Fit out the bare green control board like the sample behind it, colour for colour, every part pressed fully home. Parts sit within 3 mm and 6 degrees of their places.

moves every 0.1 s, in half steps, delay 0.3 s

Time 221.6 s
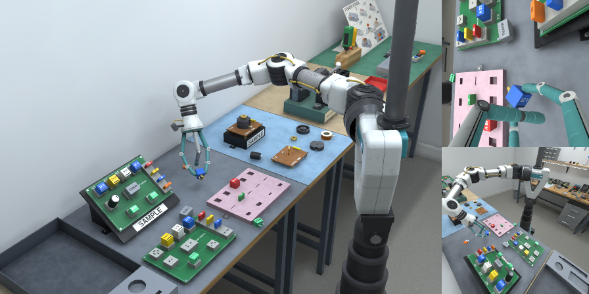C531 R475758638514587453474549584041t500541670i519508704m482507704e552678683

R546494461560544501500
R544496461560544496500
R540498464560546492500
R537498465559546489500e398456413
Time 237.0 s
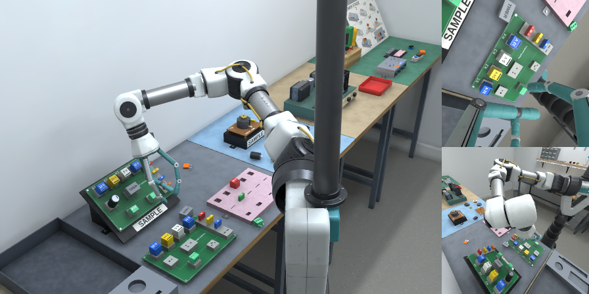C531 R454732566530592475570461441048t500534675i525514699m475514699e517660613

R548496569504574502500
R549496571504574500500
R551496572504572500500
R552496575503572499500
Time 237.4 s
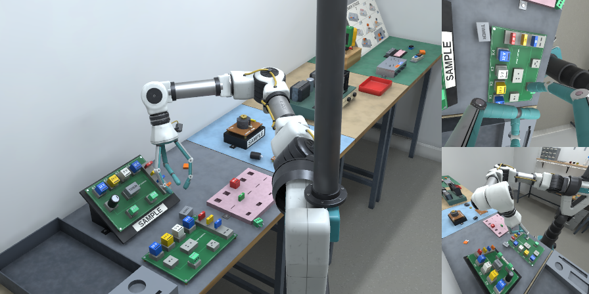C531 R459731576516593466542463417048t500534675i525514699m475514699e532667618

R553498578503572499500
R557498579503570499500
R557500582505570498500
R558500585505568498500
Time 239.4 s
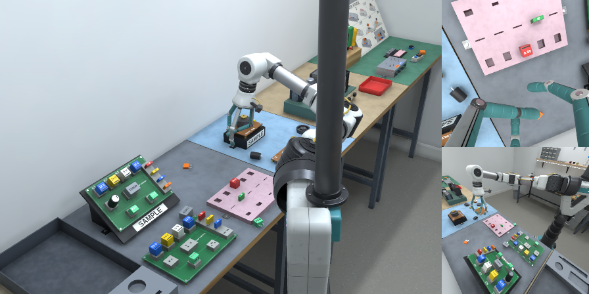C531 R509740660483598499402483497048t500534675i525514699m475514699e590691607

R550568592499534484500e445484524
R541576574500526487500e443492525
R532580556499520488500
R521574535502512492500
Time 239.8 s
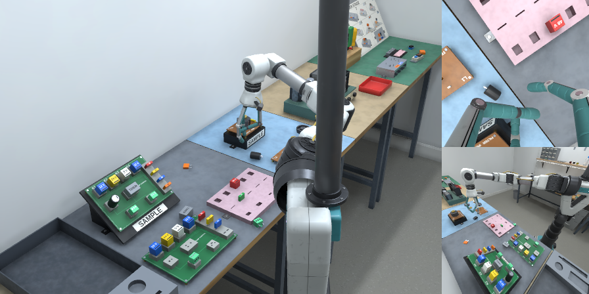C531 R520749679493600501403493522048t500534675i525514699m475514699e584689610

R513560518502506496500
R508536506
R503514499
hold
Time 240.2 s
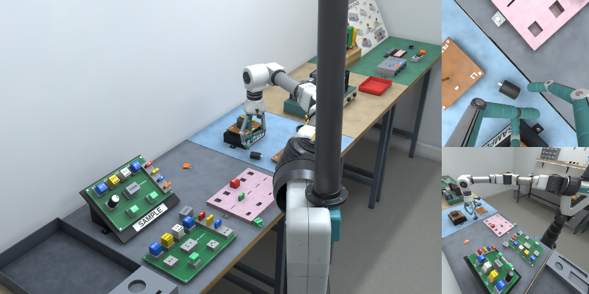C531 R525763689500600500406500533048t500534675i525514699m475514699e576687613

hold
hold
hold
hold
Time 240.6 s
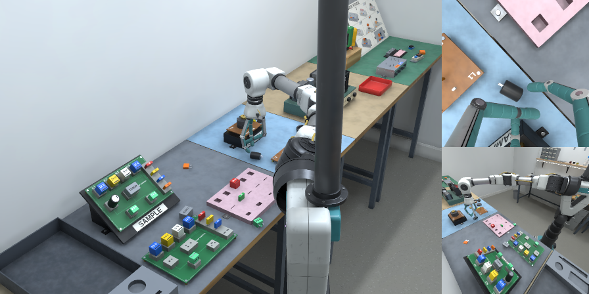C531 R526767690500600500406500533048t500534675i525514699m475514699e575688614

R499496493
R500496491
hold
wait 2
R507510504498502499500
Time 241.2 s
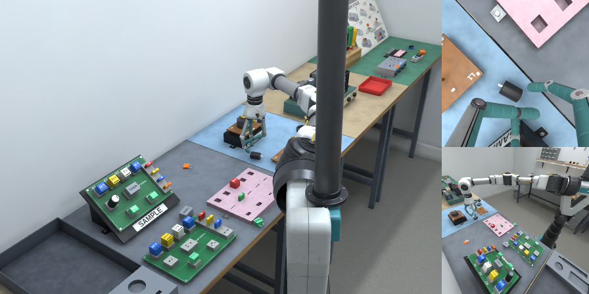C531 R526767690500600500406500533048t500534675i525514699m475514699e576688613

R515526510498504499500
R515536510
R512538504
R505532498
R504524497
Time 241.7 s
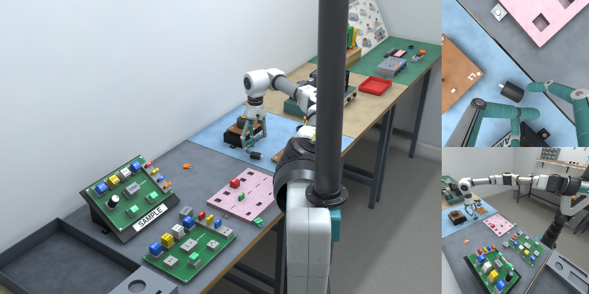C531 R527769691500600500406501534048t500534675i525514699m475514699e574688614

R500512496
R501504494
hold
hold
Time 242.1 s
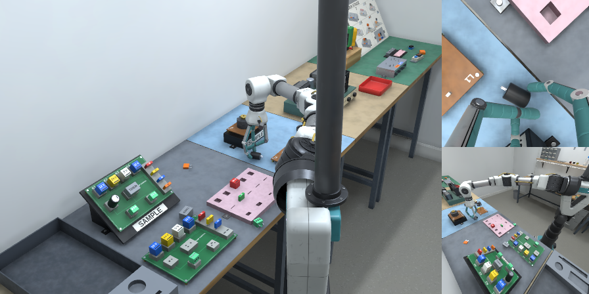C531 R528776692501600499406501535048t500534675i525514699m475514699e573688614

R503496495
Ri490495500m511494501
Ri491495502m508495502
Ri491495501m509495501
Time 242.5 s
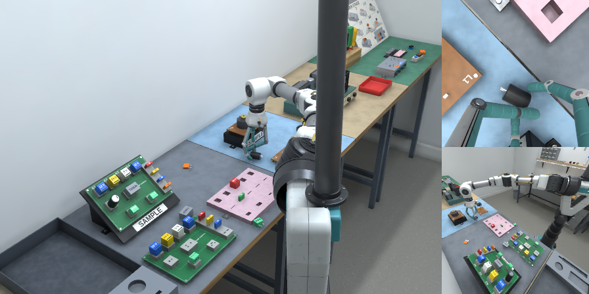C531 R528777692501600500406501535048t500534675i525514699m475514699e573689614

Ri490495501m511495500
Ri488495499m513495499
Ri487496499
Rm513498498
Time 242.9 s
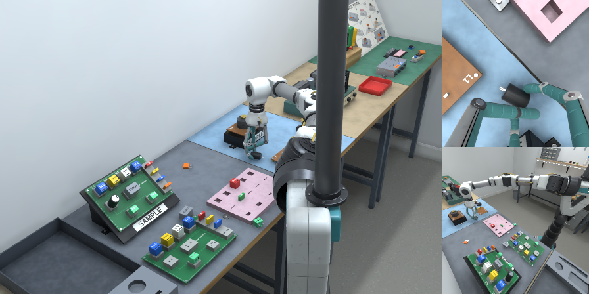C531 R528776692500600500406500535039t500534675i519510702m481510702e573689614

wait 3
R499478493500496500500e493502501
R495456488500488500500e497500501
R482442478500470500500
R472442466500454500500
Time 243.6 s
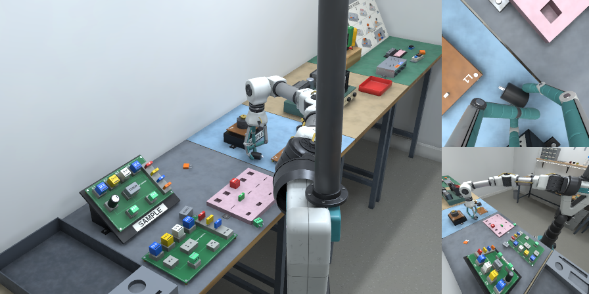C531 R528776692500600500406500535037t500534675i519508704m481508703e573689614

R461456456500440500500
R452468449500434500500
R445478444500430500500e495502502
R441484439500430500500
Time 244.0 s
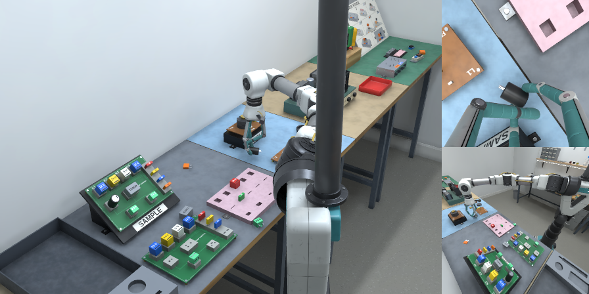C531 R523766688500600500401500511037t500534675i519508704m481508704e576688613

R439490438500430500500
R438494436500432500500
R438494436498432499500
R436496435498432499500e479500505
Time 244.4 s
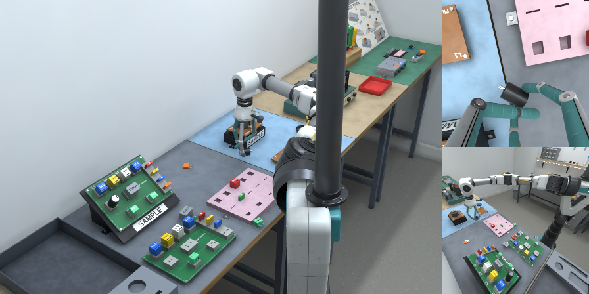C531 R514764679500600501404500473037t500534675i519508704m481508704e577688613

R437496438497432501500
R435496437499432502500
R437496438499432502500
R437498438499432502500
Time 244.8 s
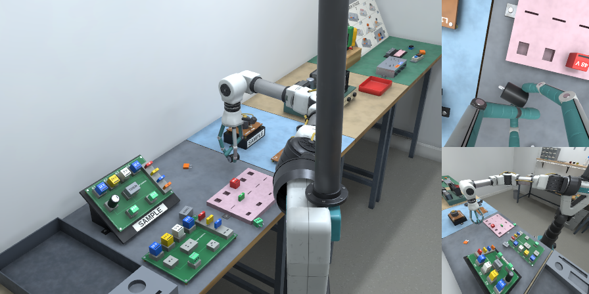C531 R501763667501600500427501432037t500534675i519508704m481508704e574687614

R439498438499432502500
R442500438500432500500
R441502439500430500500e460496509
R441504439500430500500
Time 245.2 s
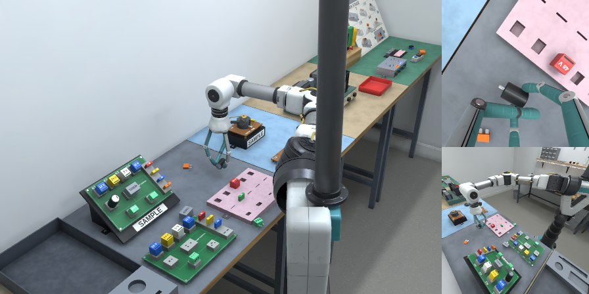C531 R491764658500600500456500410037t500534675i519508704m481508704e571686615

R444510443499432502500
R449518446499434502500
R458530454499440502500
R465540463500448500500
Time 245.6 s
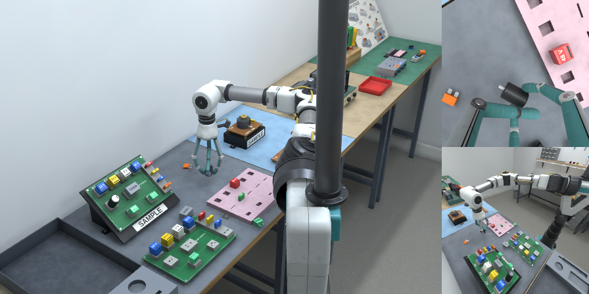C531 R479765647500600500503500400037t500534675i519508704m481508704e564684617

R478546476500464500500
R489546486500480500500
R498530495499492502500
hold
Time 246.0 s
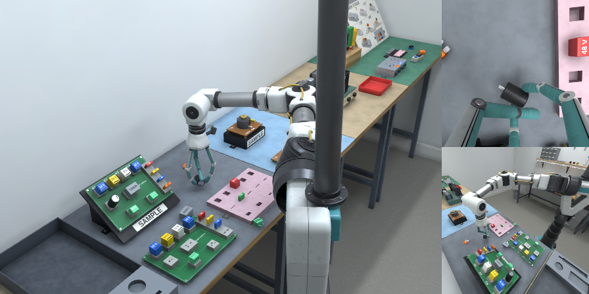C531 R472771640500600500533500406037t500534675i519508704m481508704e559682618

R502500496
hold
R502500496500500500500
Ri505503500m492504500
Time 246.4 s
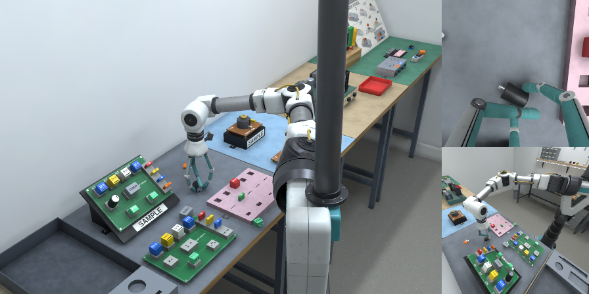C531 R471776639500600500539500408037t500534675i519508704m482508704e556681618

Ri509505500m488507500
Ri511507500m488507500
Ri505504499m495504499
Ri498501497m502500497
Ri496500497m504499497
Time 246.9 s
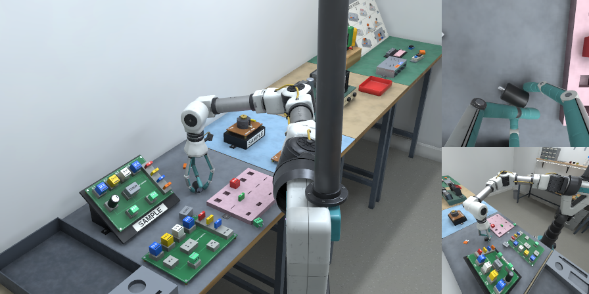C531 R471776639500600500540500408045t500534675i524510704m476511704e556681618

Rm503500498
Ri499501499
Ri500501499
Rm500500499
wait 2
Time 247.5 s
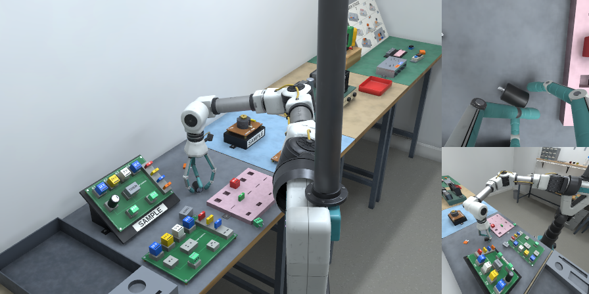C531 R471776639500600500539500408049t500534675i525514700m475514700e556681618

hold
hold
hold
R503496499
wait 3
R504496496515498505500
R507494490531498513500
R508492484548496520500
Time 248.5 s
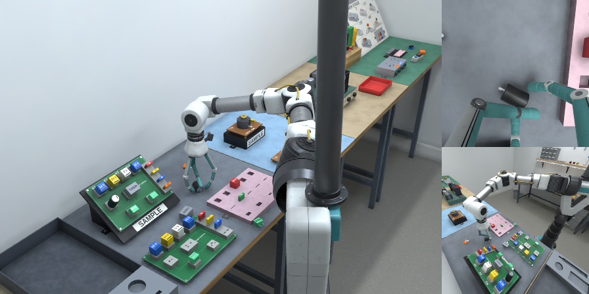C531 R471776639500600500539500408049t500534675i525514700m475514699e556681618

R509490482555496525500e568520485
R507494481558496527500e563518485
R506498483558496527500e552520486
R508500484555496525500e534508490
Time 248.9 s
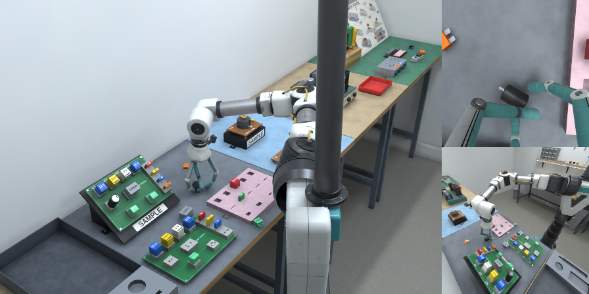C531 R472776639492598519540521411049t500534675i525515700m475514699e563683617

R505502485548496524500e523506494
R506502487539498520500
R504502491530498515500
R503500495520498510500
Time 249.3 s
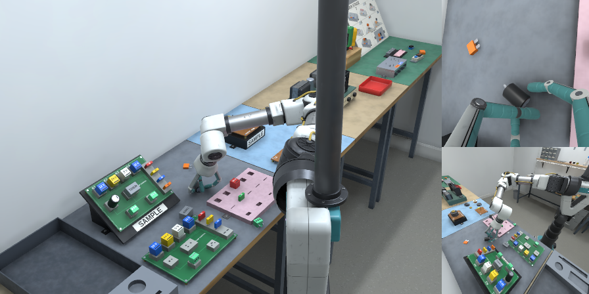C531 R472775639475581554535559427049t500534675i525515700m475514699e573686614

hold
hold
hold
hold
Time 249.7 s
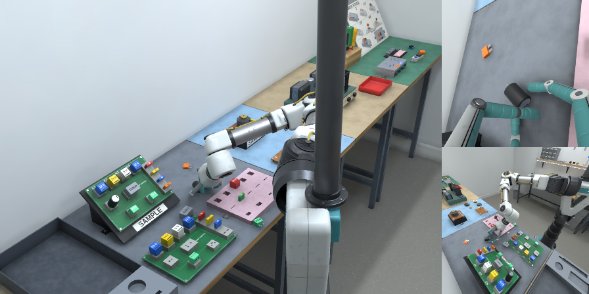C531 R472775638469570564531571437049t500534675i525515700m475514699e573686614

Ri491495501m508495502
hold
Ri490494501m510495501
Ri488494499m513494499
Ri487494498m515494498
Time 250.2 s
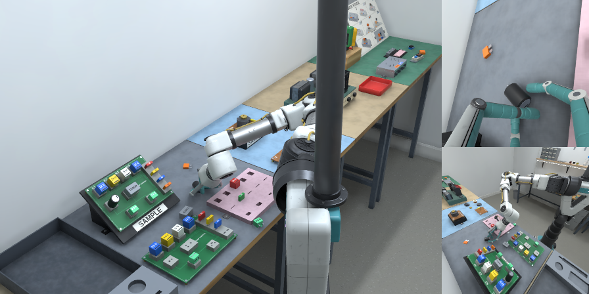C531 R472775639469570564531571437042t500534675i521512701m479512701e573686614

Ri485496497m514496497
Ri485498497m513498497
hold
hold
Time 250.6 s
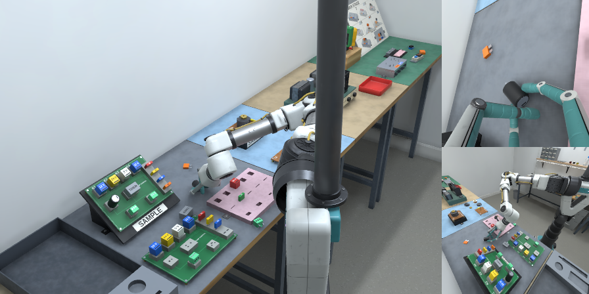C531 R472775639469570564531571437037t500534675i519507703m481508703e573686614

R502474492496500498500
R499450484493496496500
R497424465484488492500
R492416445474480485500e532502489
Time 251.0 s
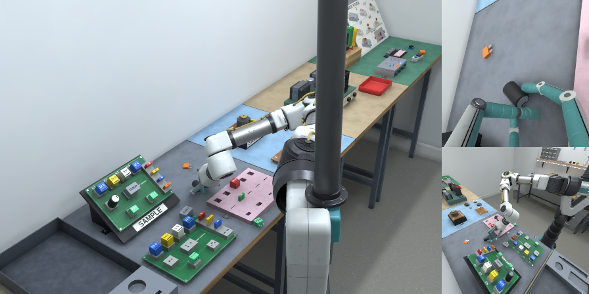C531 R472775639469570564531571437037t500534675i519507703m481508703e573686614

R487420427466472479500e514502494
R483430413461466474500e492498503
R481444403462462472500e471494510
R479454398465458471500
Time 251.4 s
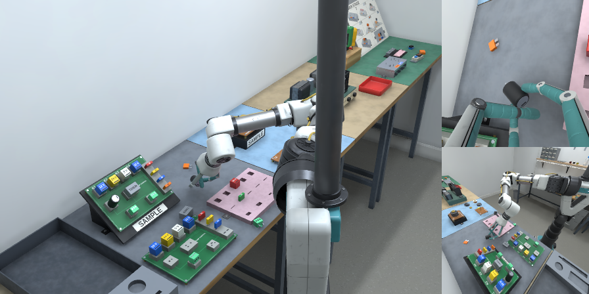C531 R471762629469581550543559432037t500534675i519507703m481508703e578686612

R476464395470454471500
R477470393472452471500
R479476389478448471500
R479480389484446474500
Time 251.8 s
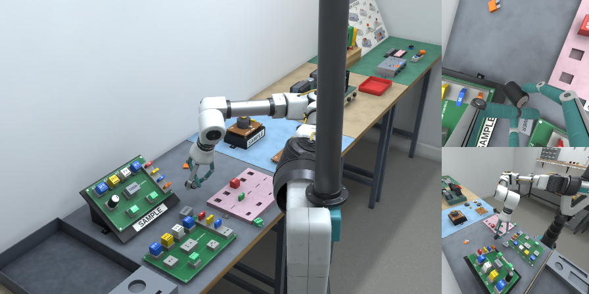C531 R467754611476594524568534436037t500534675i519507703m481508703e571684615

R480486387488442479500
R481488390492440480500
R481490390493436483500
R481492395496434485500
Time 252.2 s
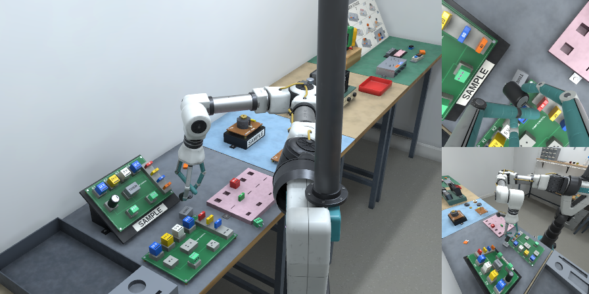C531 R464751593486599508588517455037t500534675i519507703m481508703e560680618

R482496397497432487500
R484496403499432488500e406478491
R485498408501430489500e408474488
R485496412501430489500
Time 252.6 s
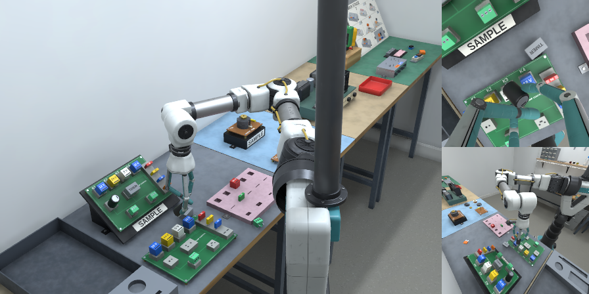C531 R461750573494600501600506493037t500534675i519507703m481508703e542676619

R487498418504428488500
R488498425505428489500
R490498430508428488500
R490500435512428486500
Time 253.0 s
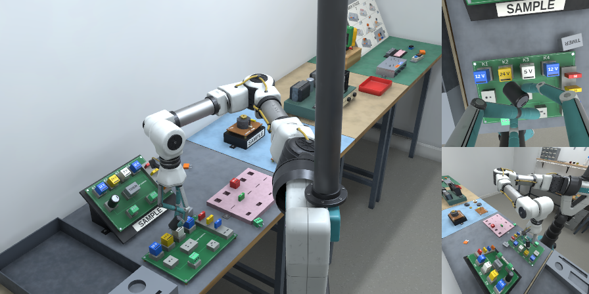C531 R458750555503600501591497541037t500534675i519507703m481508703e520671615

R492502440517430484500e396476448
R491504446522430482500
R493506452529434481500
R497510456538438481500
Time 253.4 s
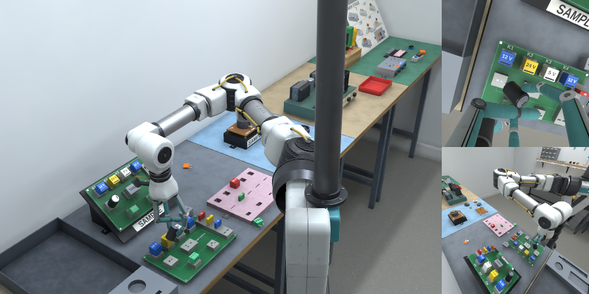C531 R456750546508599509568488572037t500534675i519507703m481508703e506669610

R499516462546446483500
R499520466552452486500
R502524474553460488500
R504530479551466492500e408476365
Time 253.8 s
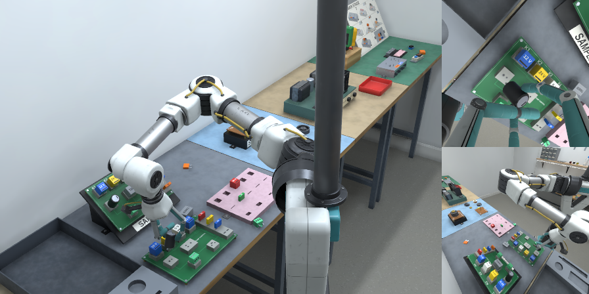C531 R455752539512594532532466588037t500534675i519507703m481508703e485665597

R504536487540476495500e430472376
R503536490530484499500e451474402
R502524496516492499500e475490443
Re491496478
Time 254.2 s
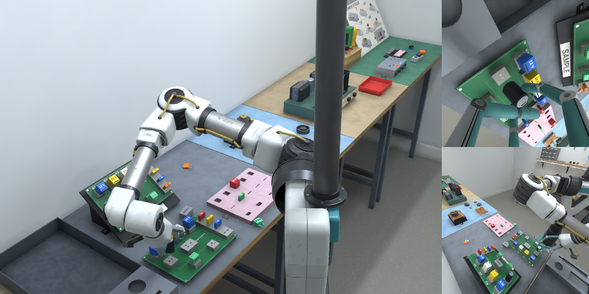C531 R455756537507578562508438578037t500534675i519507703m481508703e465663575

hold
R504500500499500502500
hold
hold
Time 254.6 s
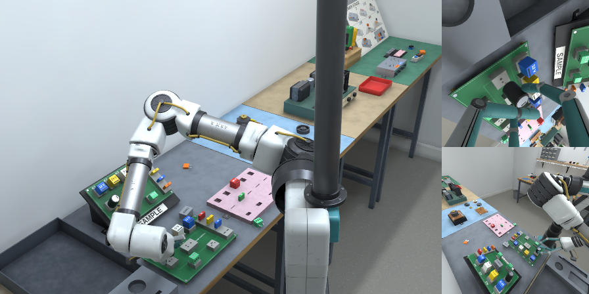C531 R454760537504571570503430571037t500534675i519507703m481508703e458660561

R502506496501502498500
R502514496501504498500
R501522498
R501522498
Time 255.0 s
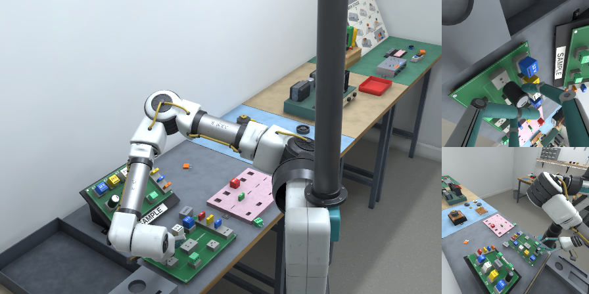C531 R454760537504572570504430572037t500534675i519507703m481508703e458660561

R501518498
R502514496
R501510498
hold
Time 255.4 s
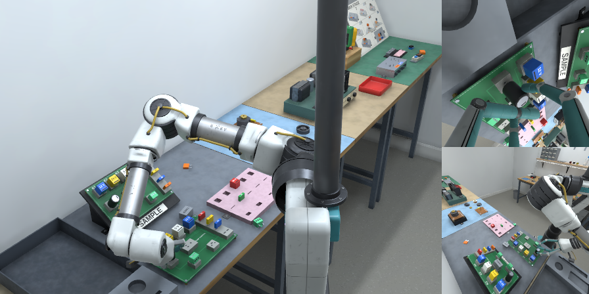C531 R455764537506571570504430571037t500534675i519507703m481508703e457662560

hold
hold
Rt500489509
Rt500486511
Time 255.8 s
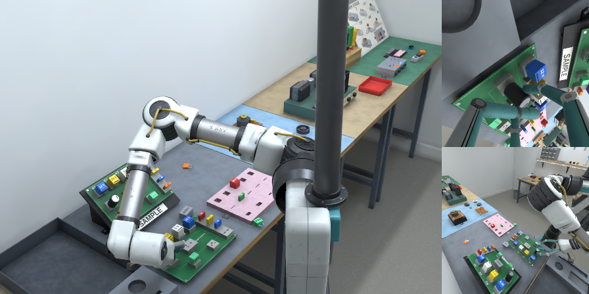C531 R454765537506571570504430571038t500534675i518510703m481511703e457664560

Rt500488509
hold
Rt500497503
Rt500495504
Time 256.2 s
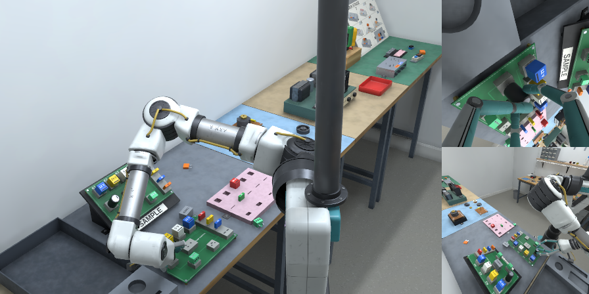C531 R454765537506571570504430571030t500521685i518510703m481511703e457664560

Rt500493505
hold
hold
R501504498t500498500
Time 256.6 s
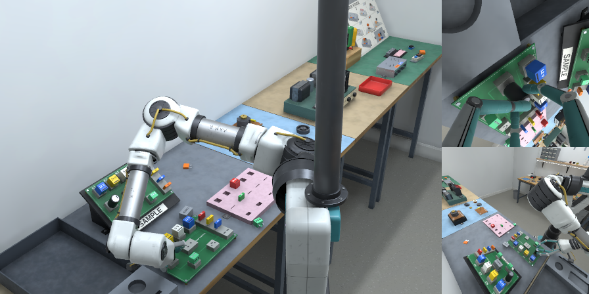C531 R454765537506571570504430571029t500521686i518509703m481510703e457664560

R501506498500500500500t500497500
R501510498t500496501
R503514499t500494502
R503520499t500493504
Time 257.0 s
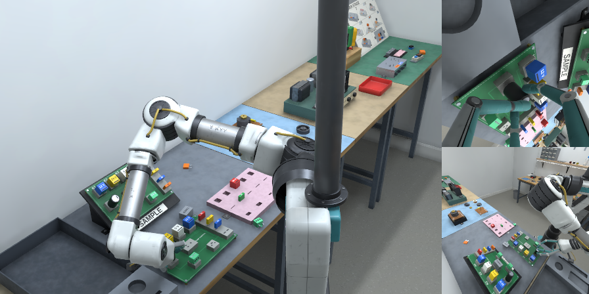C531 R454765537506571570504430571029t500521686i518509703m481510703e457664560

R502524501t500491506
R502526501
R502528501t500494506
R502528501t500491508
